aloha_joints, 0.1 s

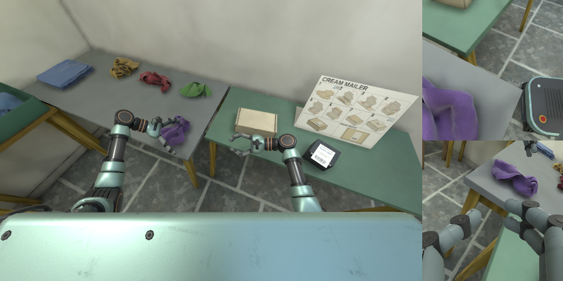R joints 1 15 92 84 -80 -23, 468 -106 116, 19 92 -33, 88 -1 47, 25, tips 0 -22 145, 12 21 147, -12 21 147. L joints 16 18 85 73 -95 11, 510 166 131, 5 -82 -57, -100 -6 0, 126, tips 0 94 132, 12 -92 134, -12 -93 134. Torso joints 766. Base. Head 0 58. Camera 120 1 713, 53 0 -85, 0 -100 0
[0.277, 0.322, 1.487, 1.282, -1.654, 0.184, 1.00, 0.000, 0.094, 0.132, 0.012, -0.092, 0.134, -0.012, -0.093, 0.134, 0.022, 0.254, 1.604, 1.471, -1.392, -0.405, 0.20, 0.000, -0.022, 0.145, 0.012, 0.021, 0.147, -0.012, 0.021, 0.147, 0.766, 0.000, 0.000, 0.000, -0.002, 1.014]

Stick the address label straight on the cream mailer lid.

[0.280, 0.321, 1.484, 1.281, -1.654, 0.183, 1.00, 0.000, 0.094, 0.132, 0.012, -0.094, 0.134, -0.012, -0.094, 0.133, 0.025, 0.253, 1.601, 1.470, -1.392, -0.406, 0.20, 0.000, -0.022, 0.145, 0.012, 0.021, 0.146, -0.012, 0.021, 0.146, 0.766, 0.000, 0.000, 0.000, -0.002, 1.014]
